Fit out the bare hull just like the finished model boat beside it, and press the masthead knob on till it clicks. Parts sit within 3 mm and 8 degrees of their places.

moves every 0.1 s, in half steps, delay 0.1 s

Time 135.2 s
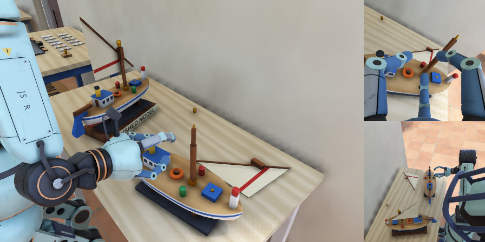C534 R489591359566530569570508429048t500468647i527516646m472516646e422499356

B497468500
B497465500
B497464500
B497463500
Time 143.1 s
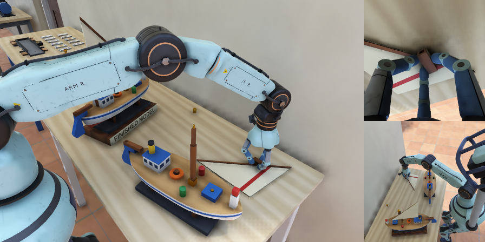C534 R563646403500600500595500468022t500482647i518511648m484508646e488544381

R499478498503500500500t500502500m500502500
R499452498t500504498m502500501
R499424498508504501500
R498404497517506503500
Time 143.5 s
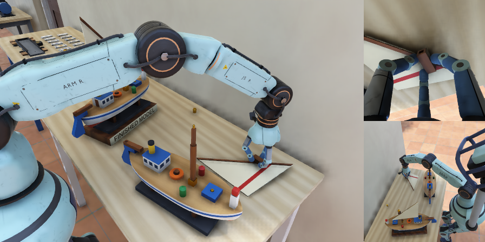C534 R563641403500600501595501468025t500481648i517511648m481510647e487540381

R495392493525506504500
R493388490529506506500t500501499m506499499
R488388487532508507500t500502498m509498497
R484388484536508509500t500503498m512498496
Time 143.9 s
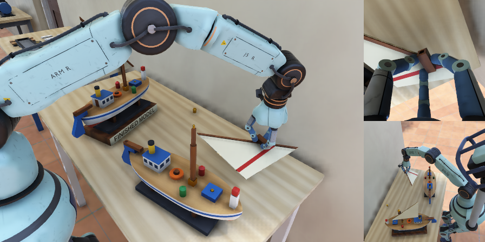C534 R562619402498598518593508464024t500482647i517511648m481509648e483525374

R479388481540506508500t500505498m513498496
R475392476545506507500t500506498m513499496
R467396472547508508500t500506499
R461400469549510509500
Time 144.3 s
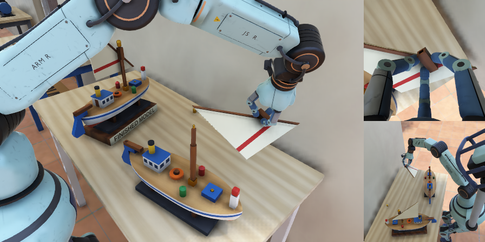C534 R557595399495589546590523464020t500483646i520511649m488508646e477512364

R452406461551512510500
R443414455553514509500
R435426451555518508500
R428438448553524509500
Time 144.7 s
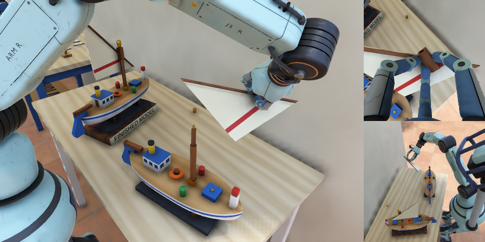C534 R547573392497566575585541468018t500485646i522511649m491508646e468500354

R423452444550528511500
R419464442548532512500
R419478442545536512500
R418488443542538514500
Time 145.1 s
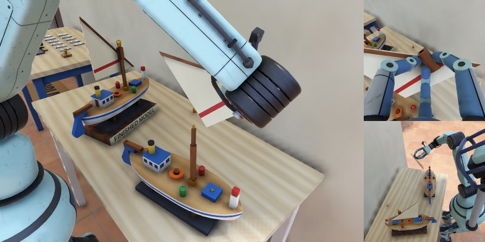C534 R531561380512534593576558469018t500485646i522511649m491508645e456490346

R417500446538540515500
R418512448536544516500
R423528451534542520500
R434542456529538523500
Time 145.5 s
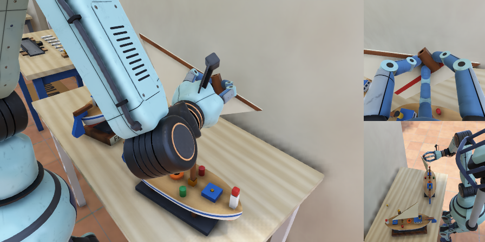C534 R515560368541509591559574467018t500486646i522511649m491508645e447484341

R457550471522528521500
R478550486516516516500
R492534496509506509500
hold
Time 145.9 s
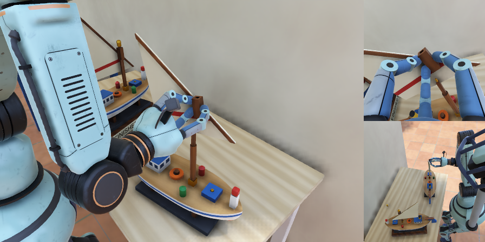C534 R505569361559500580541586470018t500486646i522511649m492508645e450487335

hold
hold
hold
R498504504506504508500
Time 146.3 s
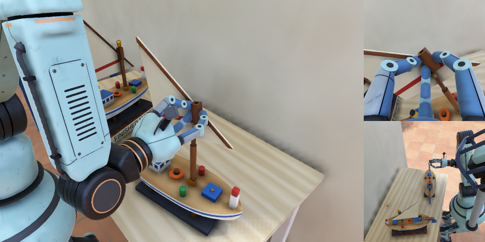C534 R505570361560500580540587471018t500486646i522511649m492508645e451488334

R493508507512508513500
R490508507515510514500
R492506506514510512500
R494506499
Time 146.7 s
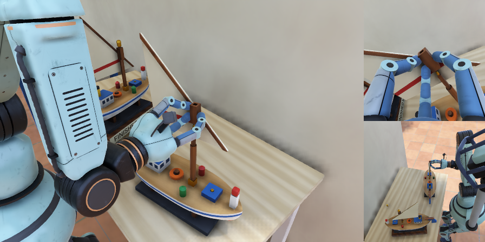C534 R504572362564499577532592475018t500486646i522511649m492508645e452488334

R497506495502502503500
R499506498
R501506502
R502508503
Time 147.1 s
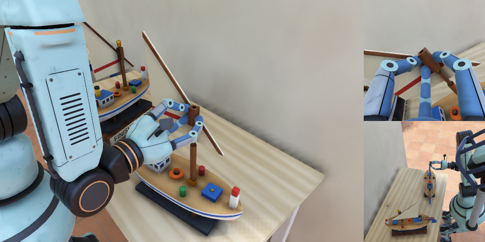C534 R503573362566499575527594478018t500486646i522511649m492508645e452489333

R501512502
R501516502
R501522502
R500526500
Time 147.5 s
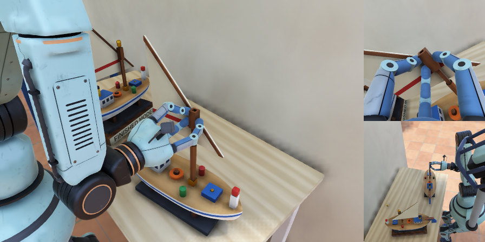C534 R503575363566499575527594478018t500486646i522511649m492508645e455491332

R500530500
R500532500
R500534500
R500532500
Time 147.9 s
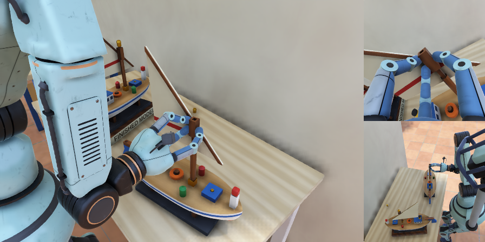C534 R503582363566499575528593478018t500486646i522511649m492508645e461496329

R500530500
R500522500
R500510500
hold
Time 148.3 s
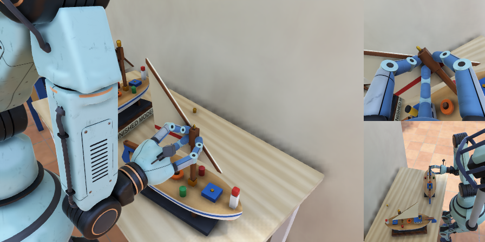C534 R503588363566498575528594478018t500486646i522511649m492508645e466502326

hold
R499500498t500498500i495498498m496500501
Rt500499500i499500500m500500501
R498500497t500498500i502501500m498501500
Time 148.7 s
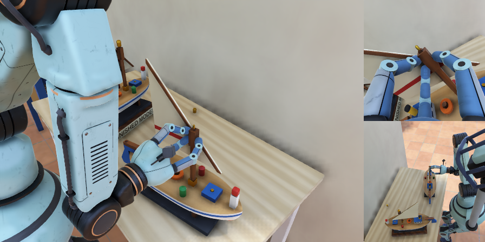C534 R503588363566499575528593478019t500485646i522511649m491507645e466502326

R495500493t500497500i504502500m498503500
R487502485t500489500i507505498m490506500
R481502477t500478500i512509497m481510501
R479500474t500483500i507506498m482508501
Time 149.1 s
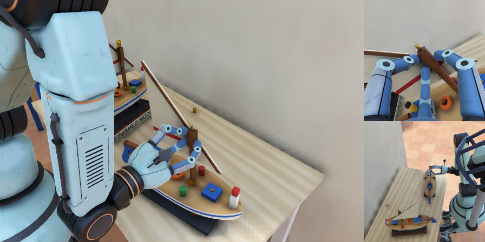C534 R501588360566499575528593478031t500478646i527514648m486511646e465503324

R478500476t500490500i503503499
R488500487i498500499
Ri498499500m497501500
hold
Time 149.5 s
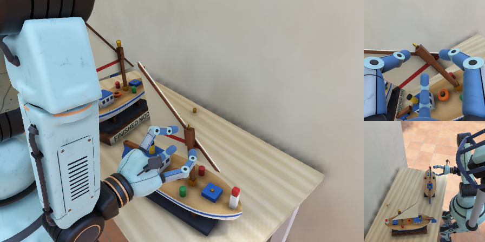C534 R497588356566499575527594478055t500464646i532518647m471518647e463503319

Rm499500500
R500496500499500498500m499500500
R498474501493496493500
R501446504486492483500
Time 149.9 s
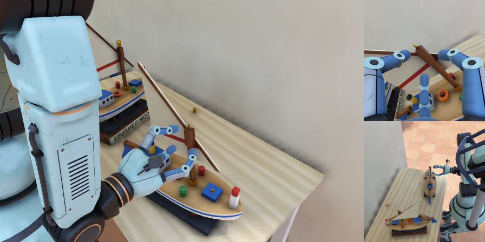C534 R498588356565499576528593477055t500464646i531518647m469518647e463502319

R501422512477486475500
R502408520471480469500
R505408531467474467500
R506414540464470467500
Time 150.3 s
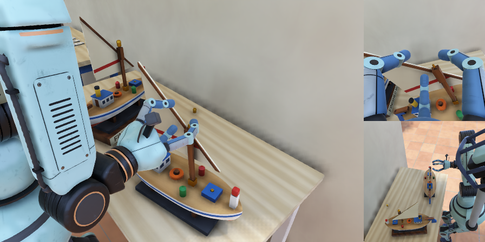C534 R498570360556502583549580465055t500464646i531518647m469518647e450488329

R508426549465468468500
R509434557466464470500
R509446565467460472500
R511454571469458473500
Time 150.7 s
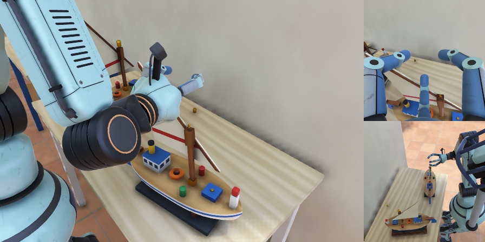C534 R499555371535515592574556463055t500464646i531518647m469518647e436478345

R512462575470458475500
R513470579473458475500
R512478582473458475500
R513482587473456475500
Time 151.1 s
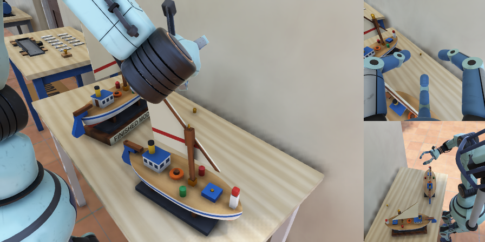C534 R501548388509533594592533480055t500464646i531518647m469518647e430476354

R514490591473456475500
R514496596473456475500
R512502599474458474500
R513508604474458474500
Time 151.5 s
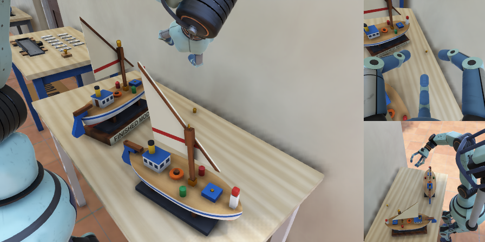C534 R504547408486553584599514507055t500464646i531518647m469518647e432477359

R514516606475458471500
R514524608476460470500
R512530607476464470500
R510536603479466471500
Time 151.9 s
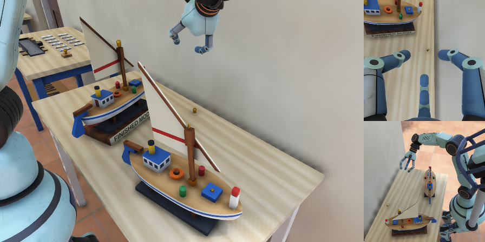C534 R506552431476571566593498537055t500464646i531518647m469518647e440481367

R511544601481468470500
R511550598482470471500
R510556596482472471500
R510564593483474473500
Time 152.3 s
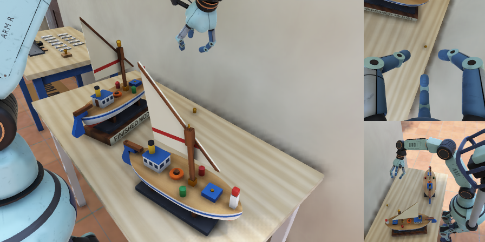C534 R509562452479585548579487559055t500464646i531518647m469518647e447488379

R508570587485476472500
R508578583486478473500
R506582574485478476500
R508590566485480479500
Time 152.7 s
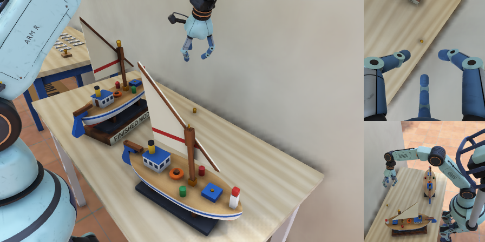C534 R511578471489593534563481575055t500464646i531518647m469518647e452498393

R508596559485482479500
R504598551486482480500
R504600544487484482500
R504606536488484484500
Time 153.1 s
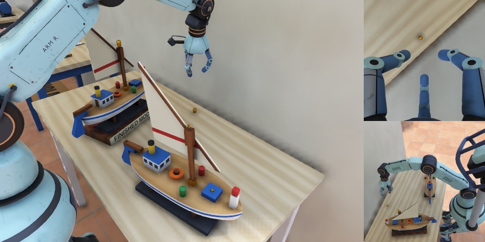C534 R512598483498598521549482585055t500464646i531518647m469518647e455511407

R502608530488486487500
R502610523488486487500
R502606516489488488500
R500600510490490493500
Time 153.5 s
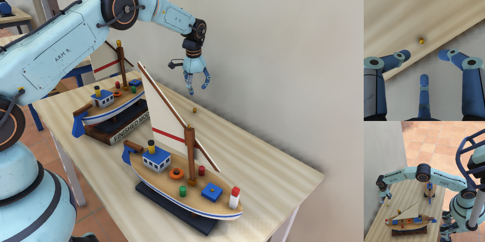C534 R513622488506599513537486592055t500464646i531518647m469518647e457526417

R501580504494494495500
R501560502495496496500
R500534500
hold
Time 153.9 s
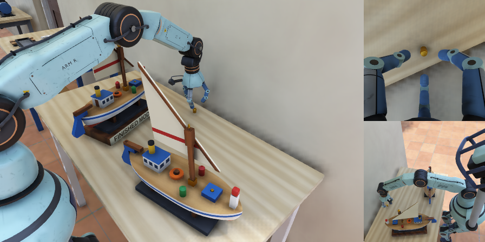C534 R513638489509599507533490594055t500464646i531518647m469518647e458539422

hold
hold
R500516503t500506500i494497500m505497500
R500532503t500512500i489494500m510494500
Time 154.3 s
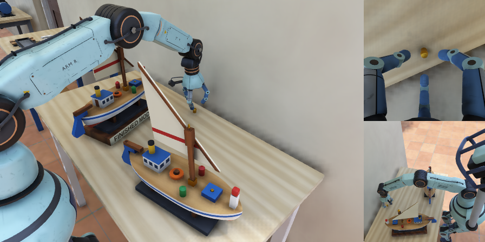C534 R513638489509599508533490594055t500464646i531518647m469518647e458540422

R501538502t500512500i489494500m510494500
R501534502t500512500i489493499m511494500
R500524500t500512500i488493499m511494500
R500512500t500512500i489494500m511494500
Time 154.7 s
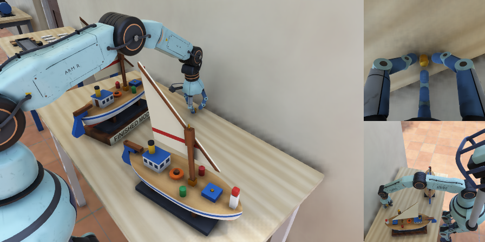C534 R513646490509599507533490594028t500479647i519511647m480511647e459545423

Rt500503499i496498498m504498498
R500500500t500510495i487492492m514492492
Rt500518489i476486483m524486483
Rt500525485i471483477m530483477
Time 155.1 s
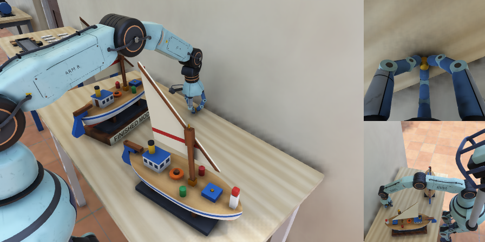C534 R513647490509599508533490594013t500486646i512507645m487508645e459546424

hold
Ri472485479
hold
hold
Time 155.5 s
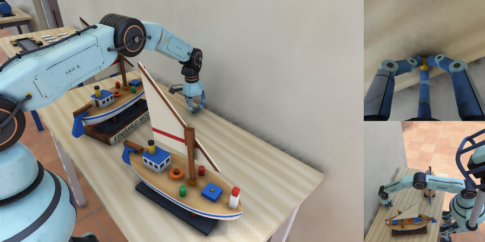C534 R513647490509599508533490594010t500487645i511506645m488507645e459546424

R500476500502500499500t500522486
R499450498505500497500
R501422494511500492500
R505406489516498488500
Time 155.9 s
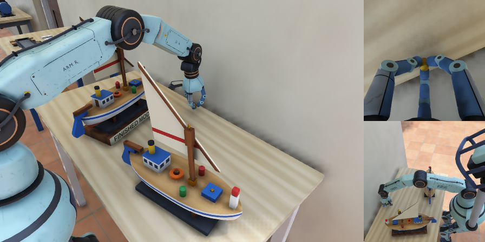C534 R513640490511599510533487594010t500487645i511506645m488507645e458541423

R508394484523498484500
R513390476526500481500
R517392468528502477500
R522396462529504475500
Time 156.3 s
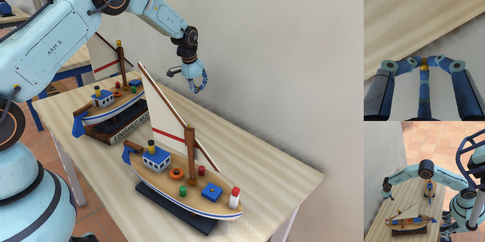C534 R516617486524593527529466590010t500487645i511506645m488507645e454517413

R526402454526504474500
R529406447526506474500m528483479
R529416440524506475500
R533418432521508475500
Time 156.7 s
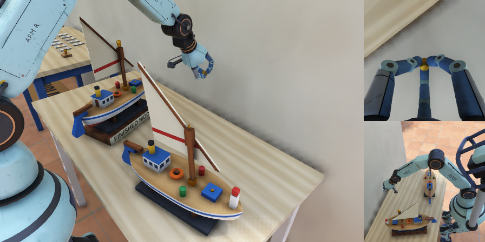C534 R522596476542579544523444579010t500487645i511506645m488507645e447498399

R532424425515510477500
R532430421512512479500
R533436412509512481500
R530444407506512484500
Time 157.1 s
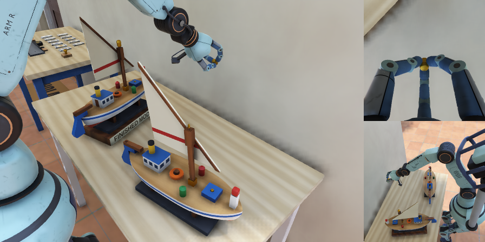C534 R529579460558565549518431571010t500487645i511506645m488507645e440486386

R528448401502514486500
R523454398499516491500
R516460395495516496500
R511464391493516500500
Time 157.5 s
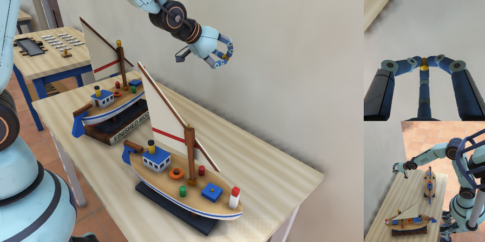C534 R534568439568559543519429568010t500487645i511506645m488507645e433480375

R502470390491516504500
R496476387489516508500
R487480386486516515500
R480484386487516519500
